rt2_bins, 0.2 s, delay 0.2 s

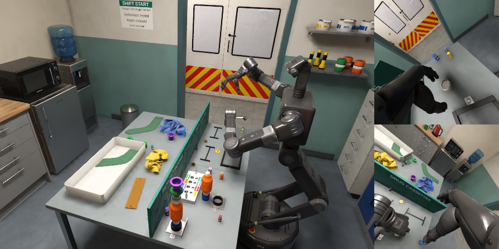R 418 -132 391, 0 0 -100, 100 0 0, 96, tips 15 -12 123, 21 106 124, 4 106 125, -13 107 122, -28 104 102. L 371 -86 91, -1 1 -100, -11 99 1, 66, tips 15 -6 124, 24 -87 125, 7 -87 126, -10 -40 66, -21 -39 60. Base. Camera 171 1434 1009, 29 -81 -50, -94 -35 3

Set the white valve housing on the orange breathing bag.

0 128 128 128 128 128 128 0 128 128 128 128 128 128 128 128 128 128 128 128 128 128 128 128 126 119 128 128 128 80 128 128 128 128 128 128 128 128 128 128 128 128 128 128 128 128 128 128
